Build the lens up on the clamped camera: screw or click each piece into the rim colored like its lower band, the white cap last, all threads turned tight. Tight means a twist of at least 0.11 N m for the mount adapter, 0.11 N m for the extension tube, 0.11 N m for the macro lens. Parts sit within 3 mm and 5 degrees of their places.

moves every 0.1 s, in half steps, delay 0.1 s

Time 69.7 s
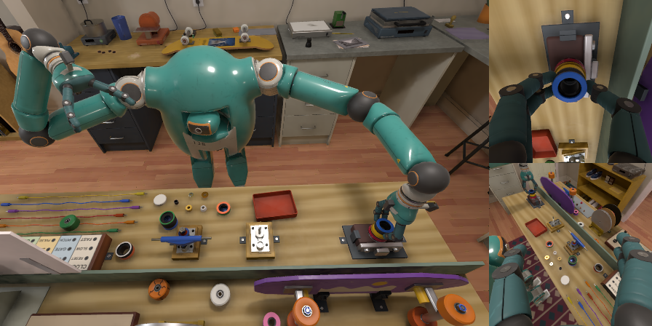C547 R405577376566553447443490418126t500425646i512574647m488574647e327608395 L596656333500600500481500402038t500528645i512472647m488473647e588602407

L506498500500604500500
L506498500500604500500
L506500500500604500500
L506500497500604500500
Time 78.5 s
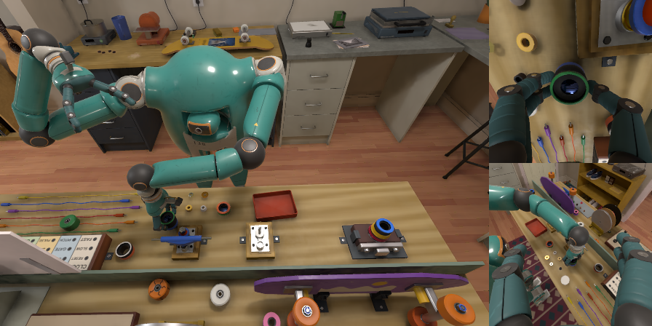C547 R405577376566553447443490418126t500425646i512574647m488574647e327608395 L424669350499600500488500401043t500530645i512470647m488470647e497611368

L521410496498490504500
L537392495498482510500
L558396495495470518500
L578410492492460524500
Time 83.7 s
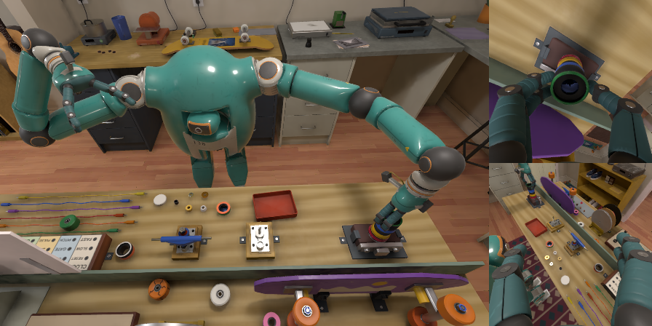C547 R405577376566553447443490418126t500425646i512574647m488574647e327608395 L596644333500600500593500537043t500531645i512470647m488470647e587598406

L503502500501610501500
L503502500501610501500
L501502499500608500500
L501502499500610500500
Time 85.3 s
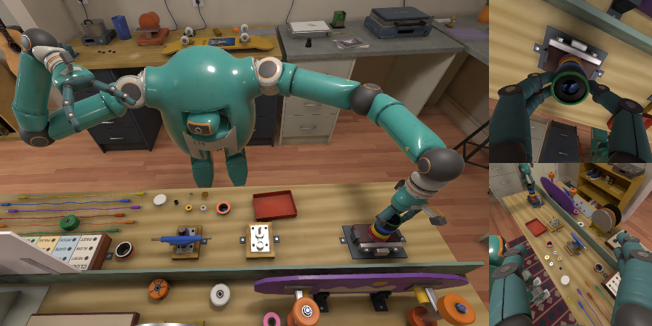C547 R405577376566553447443490418126t500425646i512574647m488574647e327608395 L596645333501600500403501476043t500531645i512471647m488471647e588595406

L501502499500608500500
L501502499500610500500
L501502499501602501500
L501502499501564501500
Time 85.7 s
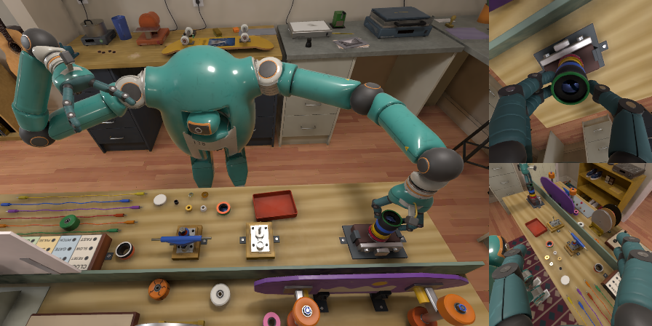C547 R405577376566553447443490418126t500425646i512574647m488574647e327608395 L596645333501600500416501555043t500531645i512471647m488471647e588595407

hold
hold
L501502499500500500500
hold
L500500500
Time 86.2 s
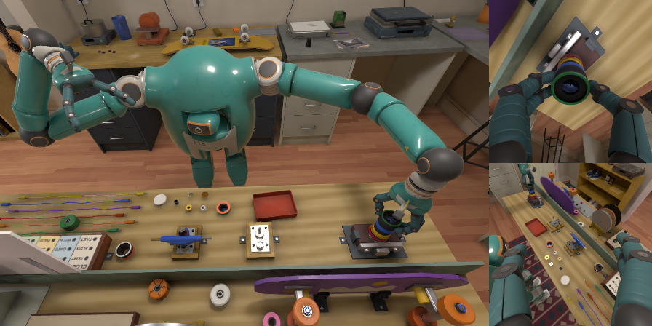C547 R405577376566553447443490418126t500425646i512574647m488574647e327608395 L596645333501600500436500577043t500531645i512471646m488471647e588595407

hold
hold
hold
L500498500
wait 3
L500500500t500483496i500512497m500512497
L501502499t500492498i500506499m500506499
L504502499500498500500t500501500i500499500m500499500
L504502499500496500500t500501500i500498500m500498500
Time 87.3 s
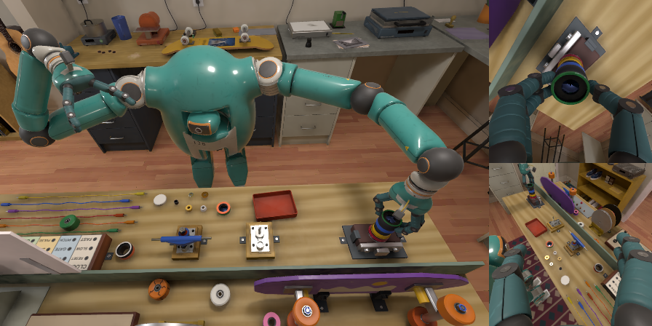C547 R405577376566553447443490418126t500425646i512574647m488574647e327608395 L596645333501600500435500576043t500532645i512471647m488471647e588595407

L503502500500494500500t500502500i500497500m500497500
L500500500500488500500t500502500i500496500m500496500
L500498500500476500500t500505500i500493500m500493500
L500496500500442500500t500505500
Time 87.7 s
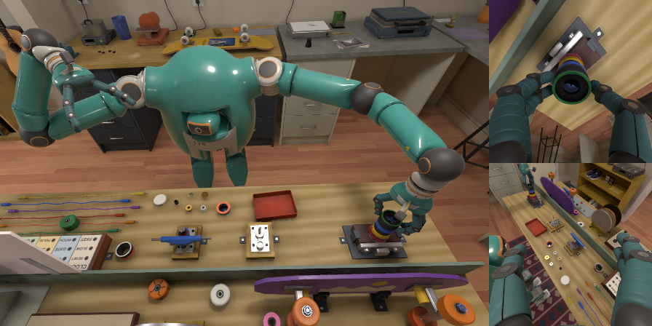C547 R405577376566553447443490418126t500425646i512574647m488574647e327608395 L596645333501600500431501573050t500535646i512469647m488468647e588595407

L500498500500408500500t500503500i500496500m500496500
L500500500499394499500t500500499
L500502500499390499500t500499500
L500500500499388499500
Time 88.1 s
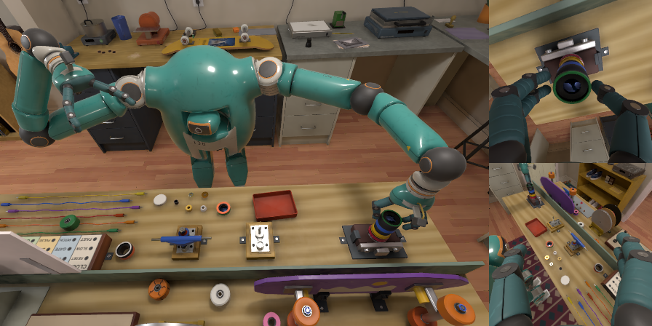C547 R405577376566553447443490418126t500425646i512574647m488574647e327608395 L596644333501600500402501522059t500539645i512463647m488463647e588595407

L500500500500388500500
L499500499500390500500
L499500499499390499500
L500500500499390499500
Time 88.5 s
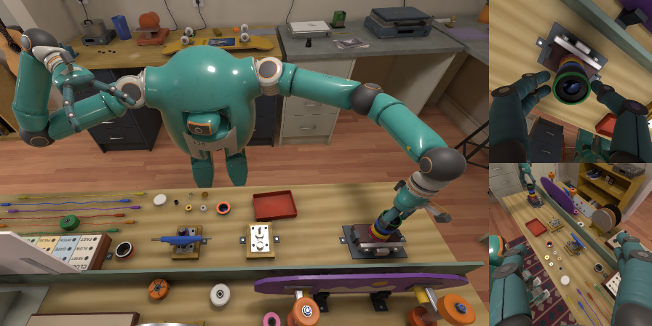C547 R405577376566553447443490418126t500425646i512574647m488574647e327608395 L596644333500600500419500442058t500538646i512463647m488463647e588595406

L500500500499388499500
L500500500500388500500
L500500500500390500500
L500500500499388499500
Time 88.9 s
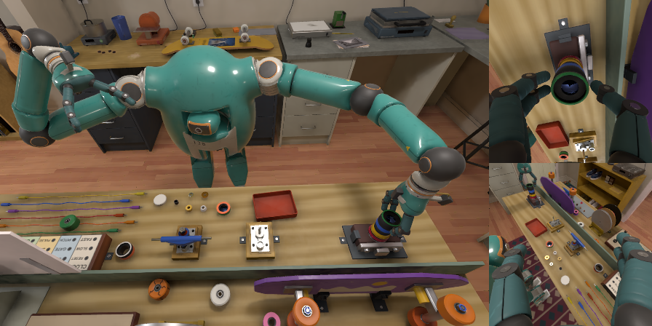C547 R405577376566553447443490418126t500425646i512574647m488574647e327608395 L596644333500600500488500401058t500538646i512463647m488463647e588596406

L500500500499388499500
L500500500500390500500
L500500500500390500500
L500500500501390499500
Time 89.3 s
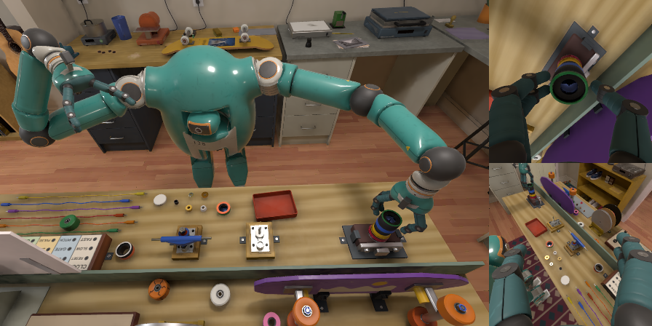C547 R405577376566553447443490418126t500425646i512574647m488574647e327608395 L596644333500600500566500425058t500538646i512463647m488463647e588596406

L500500500500390497500
L500500500499388499500
L500500500499388499500
L500500500500388500500
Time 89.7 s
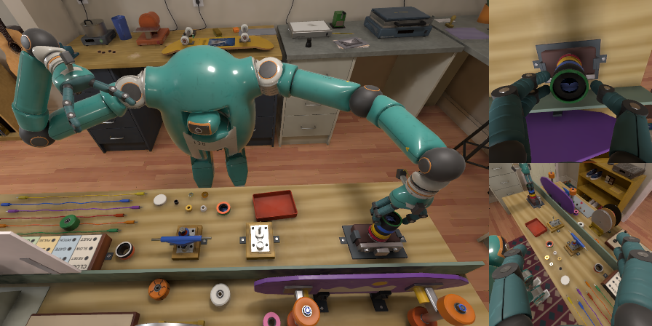C547 R405577376566553447443490418126t500425646i512574647m488574647e327608395 L596644332501600500600499498058t500538646i512463647m488463647e588597406

L500500500500388500500
L501500501499390499500
L500502500499398499500
L500500500500436500500
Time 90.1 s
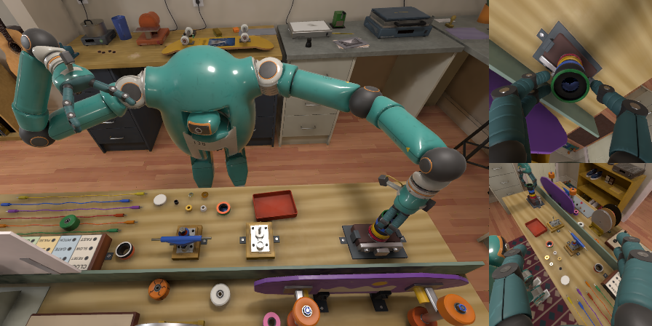C547 R405577376566553447443490418126t500425646i512574647m488574647e327608395 L596644333501600500568499573058t500538646i512463647m488463647e587597406

L500500500500476500500
hold
hold
L499500501500504500500t500496500i500504500m500504500
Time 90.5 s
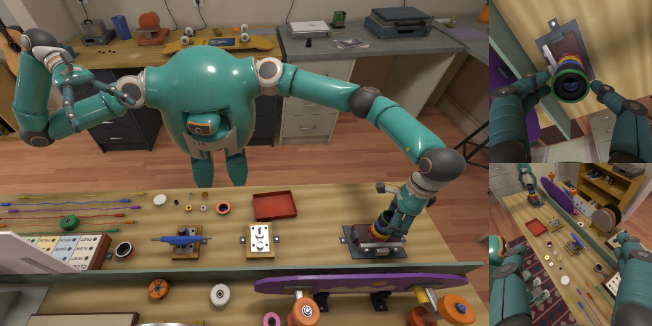C547 R405577376566553447443490418126t500425646i512574647m488574647e327608395 L596644333501600500544500590058t500538646i512463647m488463647e587597406

L499500501500506500500t500495500i500505500m500505500
L499500501500510500500t500495500i500505500m500505500
L499500501500522500500t500495500i500505500m500505500
L500500500500554500500t500495500i500505500m500505500
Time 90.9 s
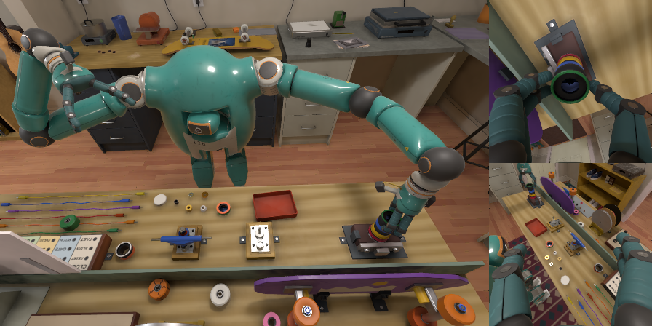C547 R405577376566553447443490418126t500425646i512574647m488574647e327608395 L596644333501600500548500588050t500534646i512467647m488467647e588597406

L500500500501584501500t500498500i500505500m500505500
L500500500501600501500t500497499i500502499m500502499
L500500500501604501500t500490497i500506498m500507498
L500500500500604500500t500483495i500511497m500511497
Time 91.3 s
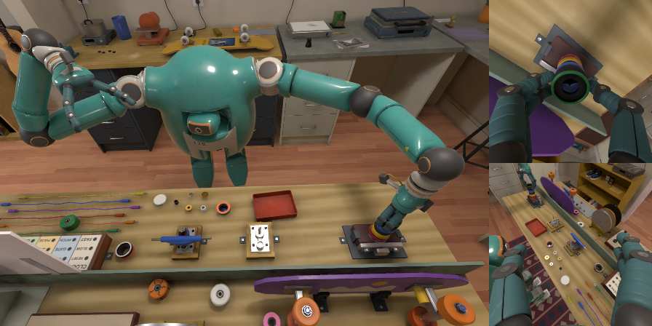C547 R405577376566553447443490418126t500425646i512574647m488574647e327608395 L596644333501600500587499549046t500533646i512470647m488470647e588597406

L500500500500602500500t500482495i500512497m500512497
L500498500501602501500i500513497m500513497
L500498500501602501500
L499498501501604501500
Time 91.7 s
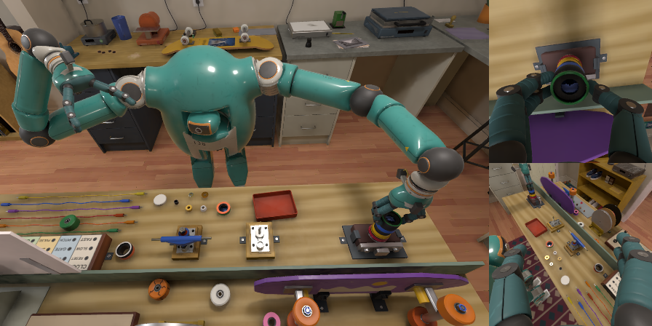C547 R405577376566553447443490418126t500425646i512574647m488574647e327608395 L596645333501600500597499474043t500531645i512470646m488470646e588596407

L499498501501604501500
L500498500501602501500
L499498501500602500500
L500498503500604500500
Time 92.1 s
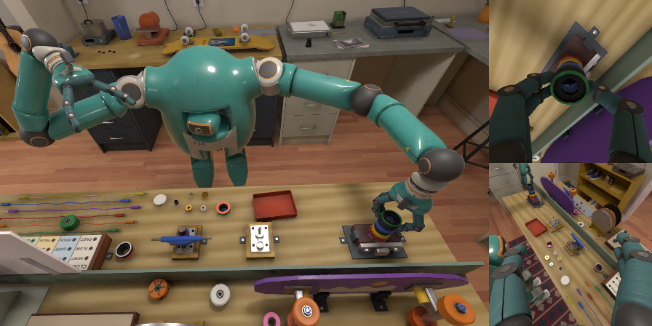C547 R405577375566553447443490418126t500425646i512574647m488574647e327608395 L596645333501600500551500414043t500531645i512470646m488470646e588596406

L501498501501604501500
L501498501501602501500
L501498501501602501500
L501498501501604501500
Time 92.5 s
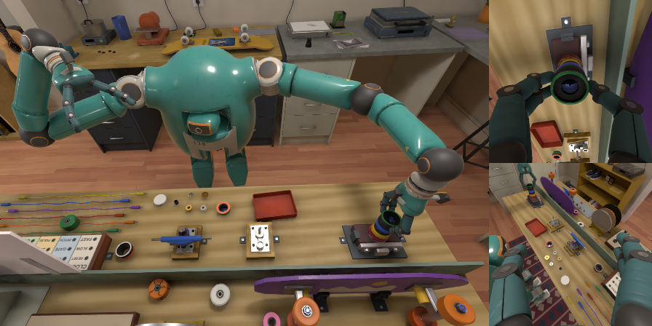C547 R405577375566553447443490418126t500425646i512574647m488574647e327608395 L596645333501600500476500403043t500531645i512470646m488470646e588595407

L501498501501604501500
L501498501500602500500
L501498501500602500500
L501498501501602499500
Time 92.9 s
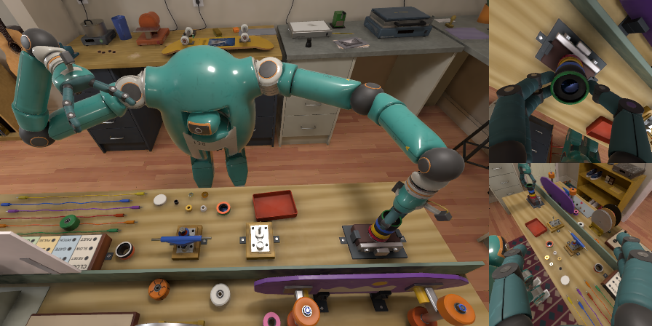C547 R405577375566553447443490418126t500425646i512574647m488574647e327608395 L596645333500600500415500448043t500531645i512470646m488470646e588595407

L501498501501604499500
L503498500501604501500
L503498500501602501500
L503498500500602500500
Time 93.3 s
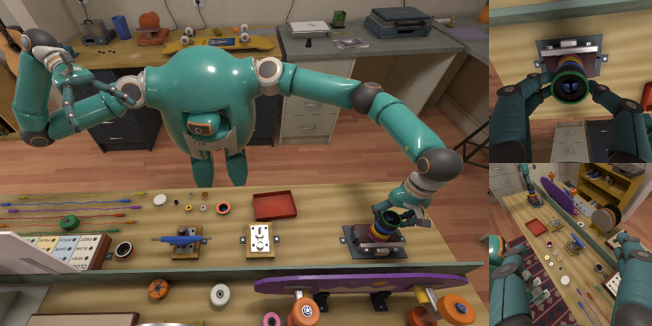C547 R405577375566553447443490418126t500425646i512574647m488574647e327608395 L596645333500600500403500523043t500531645i512471646m488470646e588594407

L503498500500596500500
L503498500500560500500
hold
L503498500500504500500
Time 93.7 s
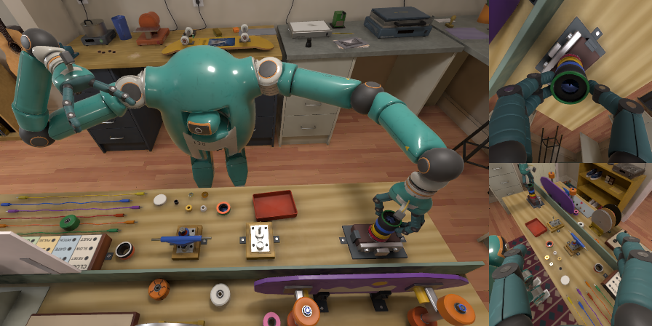C547 R405577376566553447443490418126t500425646i512574647m488574647e327608395 L596645333500600500435500576043t500531645i512471646m488470646e588594407

hold
hold
L501498499499496499500t500487497i500509498m500509498
Lt500496499i500503499m500503499
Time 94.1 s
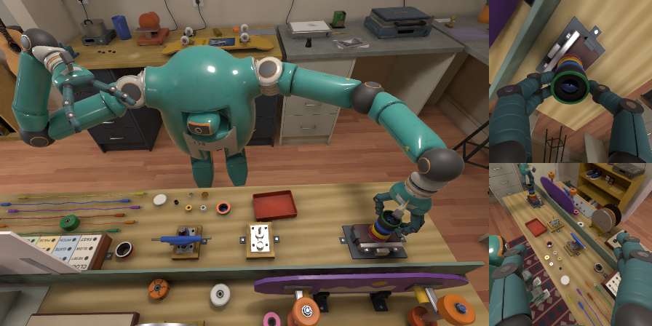C547 R405577375566553447443490418126t500425646i512574647m488574647e327608395 L596645333500600500437500578043t500531645i512471646m488470646e588594407

L503498500500494500500t500501500i500499500m500499500
L503498500500492500500t500502500i500498500m500498500
L500500500500488500500t500502500i500497500m500496500
L500500500500478500500t500503500i500495500m500495500
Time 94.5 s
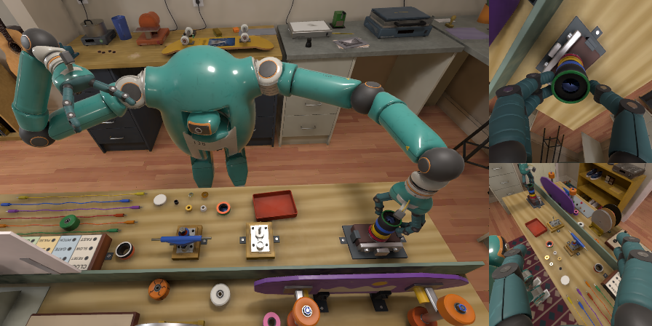C547 R405577376566553447443490418126t500425646i512574647m488574647e327608395 L596645333501600500434500575047t500534645i512469646m488469646e588594407

L500500500500446500500t500504500i500495500m500495500
L499500499499414499500
L499500499499400499500
L500500500499398499500i500498500
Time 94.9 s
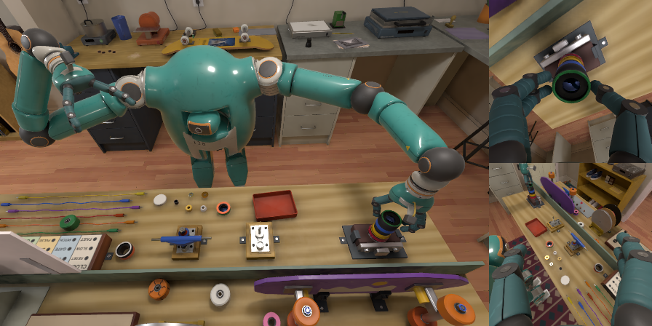C547 R405577376566553447443490418126t500425646i512574647m488574647e327608395 L596645333501600500410501545055t500537645i512465646m488465646e588594407

L500500500500398500500m500499500
L500500500500398500500
L500500500499396499500
L499500501499396499500
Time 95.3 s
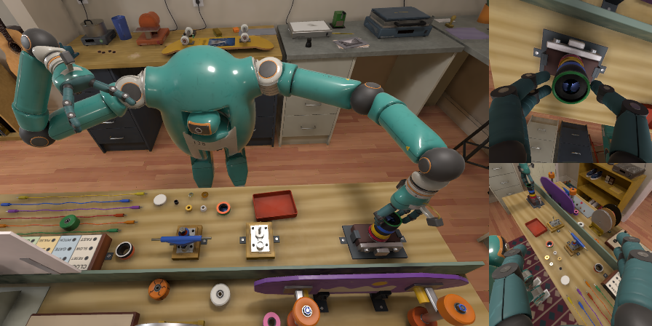C547 R405577376566553447443490418126t500425646i512574647m488574647e327608395 L596645333500600500405500470057t500538645i512463646m488464646e588595407

L499500501500398500500
L501500501500398500500
L500500500499398499500
L500500500499398499500
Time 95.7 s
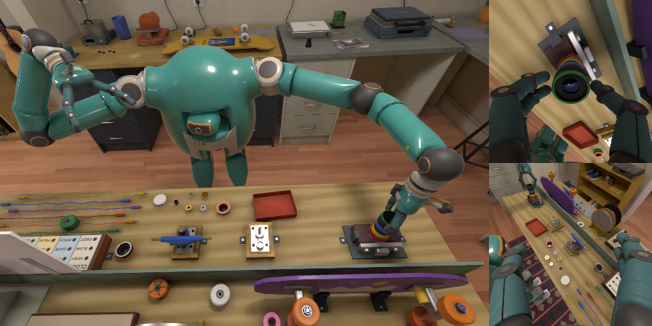C547 R405577376566553447443490418126t500425646i512574647m488574647e327608395 L596645333500600500453500412057t500538645i512463646m488464646e588595407

L500500500500396500500
L500500500500396500500
L500500500499398499500
L500500500499398499500
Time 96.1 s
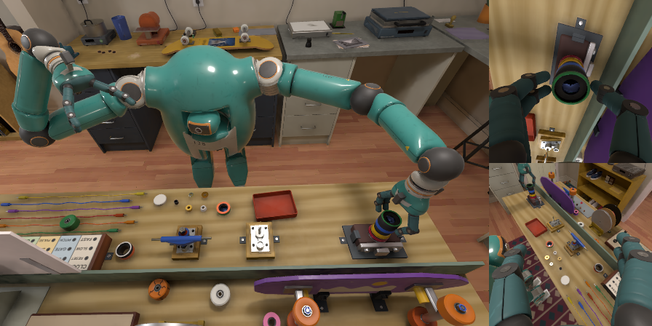C547 R405577376566553447443490418126t500425646i512574647m488574647e327608395 L596645333500600500529500404058t500538645i512463646m488464646e588595407

L500500500500398500500e499510496
L500500500500398500500
L500502500500396500500
L500498500500396500500
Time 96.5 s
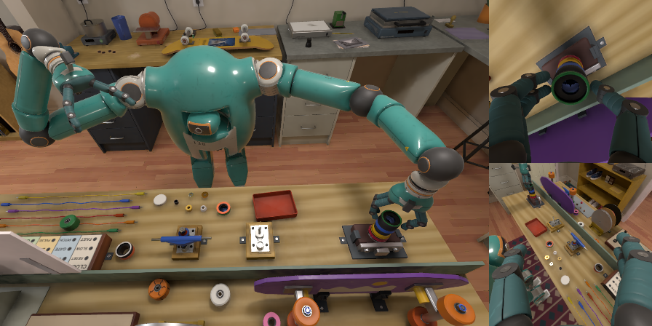C547 R405577376566553447443490418126t500425646i512574647m488574647e327608395 L596645333501600500587499451058t500538645i512463646m488464646e588597407

L500500500500398500500
L499500499500398497500
L500500500500398497500
L500500500499398499500
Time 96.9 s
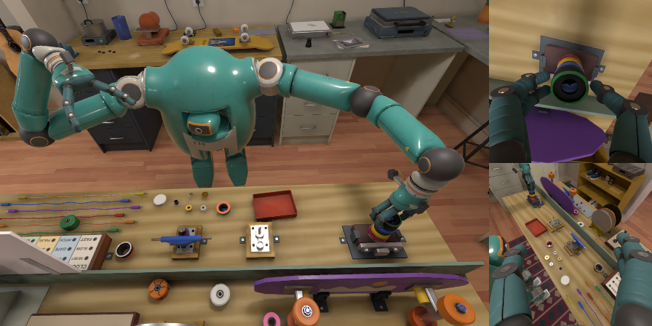C547 R405577376566553447443490418126t500425646i512574647m488574647e327608395 L596645333501600500597499526058t500538645i512463646m488464646e588597407

L500500500500396500500
L500500500500404500500
L500500500499440499500
L500500500
